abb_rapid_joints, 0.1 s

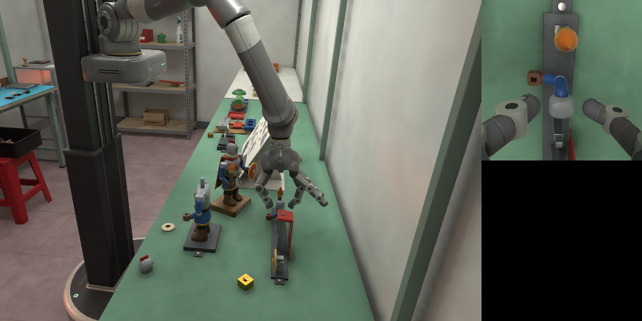R joints 27 68 5 81 -23 31 -23, 646 -261 884, 8 -7 -99, 100 6 8, 43, tips 0 -34 176, 30 122 159, 0 32 178, -30 125 156. Torso joints 975. Camera 639 -1185 1425, -12 91 -41, 99 14 3
MoveAbsJ [27.0,67.5,5.5,80.9,-23.0,30.5,-22.8], vmax, fine, tool0;
g_MoveTo 43.1;
Set_thumb [0.0,-34.4,175.6];
Set_index [30.3,122.2,159.3];
Set_middle [0.0,31.9,177.7];
Set_ring [-30.3,125.1,156.4];
Set_torso [974.9];

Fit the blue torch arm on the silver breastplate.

g_MoveTo 35.3;
Set_thumb [0.0,-30.4,175.6];
Set_index [30.3,125.2,157.3];
Set_middle [0.0,27.9,177.7];
Set_ring [-30.3,125.2,156.3];
